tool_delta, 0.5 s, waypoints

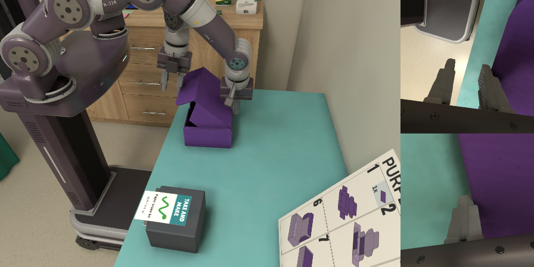R 94 530 720, 4 97 25, -99 0 14, 0. L -110 455 744, -20 98 2, 97 20 -12, 35. Base. Camera 599, -3 66 75, 100 4 0

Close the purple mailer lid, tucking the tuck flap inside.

R500501500499500500500 L500524538481500500501 B500500500
